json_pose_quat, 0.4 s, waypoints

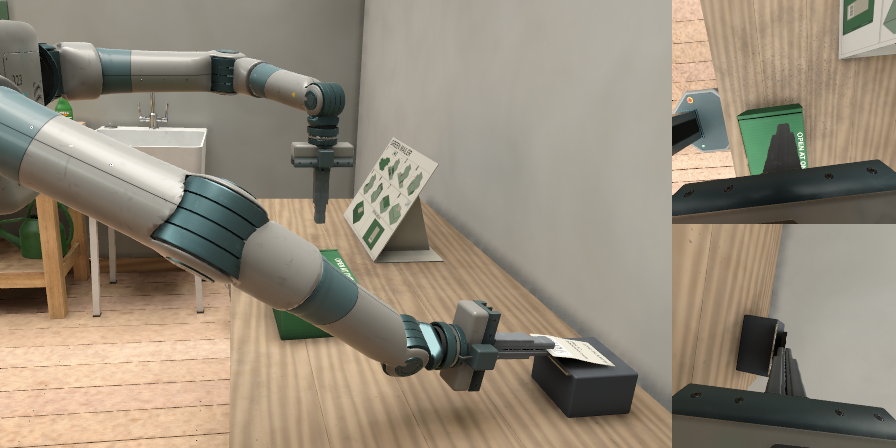R 944 -332 99, 98 15 -15, 15 2 99, 0. L 662 149 171, 0 0 -100, 100 4 0, 0. Base. Camera 440 -1060 542, 20 93 -30, 98 -20 5
{"right": {"position": [0.944, -0.332, 0.099], "rotation": [0.425, 0.496, 0.573, 0.496], "gripper": 0.000}, "left": {"position": [0.662, 0.149, 0.171], "rotation": [0.000, 0.693, 0.721, 0.000], "gripper": 0.000}, "base": [0.000, 0.000, 0.000]}

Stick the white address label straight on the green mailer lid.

{"right": {"position": [0.899, -0.289, 0.164], "rotation": [0.451, 0.467, 0.545, 0.530]}}
